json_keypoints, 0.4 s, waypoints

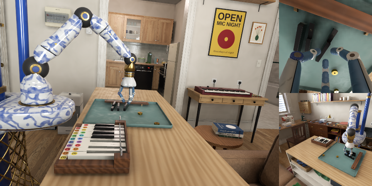R 520 144 915, 0 0 -100, 97 -26 0, 29, tips 0 -22 146, 20 12 147, -20 11 146. Base. Camera 431 -933 1209, 14 97 -22, 99 -13 8
{"arm": {"points": [519.5, 144.7, 1034.9, 496.1, 150.5, 914.8, 543.7, 137.8, 915.0], "thumb": [0.0, -22.1, 146.4], "index": [19.7, 11.7, 146.8], "middle": [-19.8, 11.4, 146.4]}, "base": [0.0, 0.0, 0.000]}

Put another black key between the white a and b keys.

{"arm": {"points": [519.4, 145.0, 1015.2, 496.3, 150.8, 895.1, 543.5, 138.1, 895.3], "index": [19.4, 11.5, 146.7], "middle": [-19.6, 11.2, 146.3]}, "base": [0.0, 0.1, 0.000]}
